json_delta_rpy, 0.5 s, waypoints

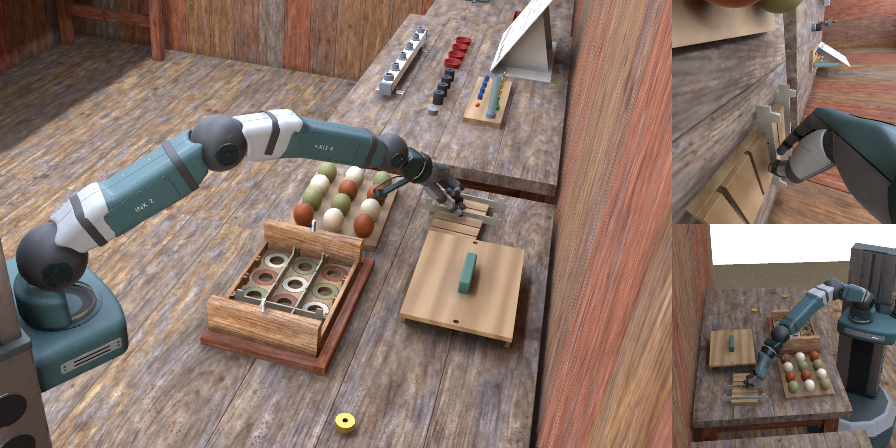R 843 -260 36, 33 -64 -69, 89 45 0, 4, tips 15 33 125, 15 61 125, 7 44 74. Base. Camera -321 -1061 858, 59 60 -54, 73 -68 6

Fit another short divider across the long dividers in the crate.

{"arm": {"position": {"x": 0.1, "y": 0.0, "z": -3.1}, "grip": 0.00, "thumb": {"thumb_x": 0.0, "thumb_y": 6.0, "thumb_z": 0.0}, "index": {"index_x": 1.0, "index_y": -5.0, "index_z": 0.0}, "middle": {"middle_x": 0.0, "middle_y": 0.0, "middle_z": 0.1}}}
